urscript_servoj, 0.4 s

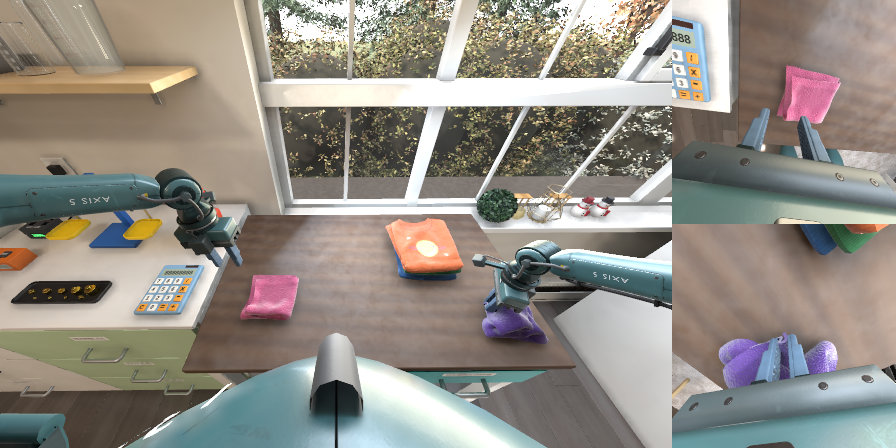R joints 76 68 -112 89 -96 54 -43, 410 -423 797, 1 1 -100, 93 -38 1, 12. L joints 103 55 -120 104 -83 66 43, 446 262 943, -1 -10 -100, -3 -99 10, 41. Torso joints 445. Base. Head 0 43. Camera 112 0 1378, 73 0 -68, 0 -100 0
servoj([1.3214, 1.1840, -1.9552, 1.5615, -1.6740, 0.9435, -0.7535]) # right
rq_move(226) # right
servoj([1.7967, 0.9594, -2.0940, 1.8136, -1.4435, 1.1480, 0.7520]) # left
rq_move(161) # left
set_torso([0.445])
set_base([0.000, 0.000, 0.0000])
set_head([0.0012, 0.7529])

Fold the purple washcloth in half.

servoj([1.3177, 1.1919, -1.9579, 1.5750, -1.6823, 0.9388, -0.7454]) # right
rq_move(238) # right
set_base([0.000, 0.000, -0.0001])
